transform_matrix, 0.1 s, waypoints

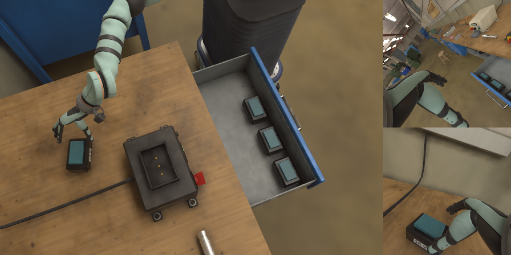R 469 -821 946, 45 -22 -87, -32 -94 7, 78, tips 13 -5 105, 18 85 106, 3 87 105. L 463 -42 1267, 0 0 -100, -100 0 0, 81, tips 13 10 103, 18 -89 104, 3 -90 105. Camera 887 -605 1867, -33 11 -94, 36 93 -1
right matrix: 0.834 -0.322 0.448 0.469 -0.246 -0.944 -0.220 -0.821 0.494 0.074 -0.866 0.946; gripper: 0.078; thumb: 0.013 -0.005 0.105; index: 0.018 0.085 0.106; middle: 0.003 0.087 0.105
left matrix: 0.000 -1.000 -0.001 0.463 -1.000 0.000 0.001 -0.042 -0.001 0.001 -1.000 1.267; gripper: 0.081; thumb: 0.013 0.010 0.103; index: 0.018 -0.089 0.104; middle: 0.003 -0.090 0.105

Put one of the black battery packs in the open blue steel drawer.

right matrix: 0.831 -0.321 0.454 0.478 -0.250 -0.945 -0.210 -0.824 0.496 0.061 -0.866 0.916; gripper: 0.079; thumb: 0.013 -0.008 0.105; index: 0.018 0.086 0.106; middle: 0.003 0.086 0.105
left matrix: 0.000 -1.000 -0.001 0.464 -1.000 0.000 0.001 -0.042 -0.001 0.001 -1.000 1.267
